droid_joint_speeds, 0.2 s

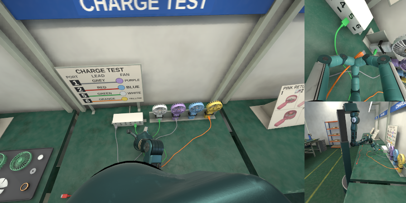R joints 38 -15 131 34 -94 55, 380 -150 65, 56 -41 -71, -23 -91 35, 0, tips 0 -9 137, 6 3 135, -9 5 137. Torso joints 676. Base. Head -28 52. Camera 96 -36 764, 55 -29 -78, -47 -88 0

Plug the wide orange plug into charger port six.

[-0.41, 0.27, -0.33, -0.01, 0.00, -0.25, 1.00, 0.000, 0.000, 0.000, 0.000, 0.000, 0.000, 0.000, 0.000, 0.000, 0.000, 0.000, 0.000, 0.00, 0.00, 0.00]
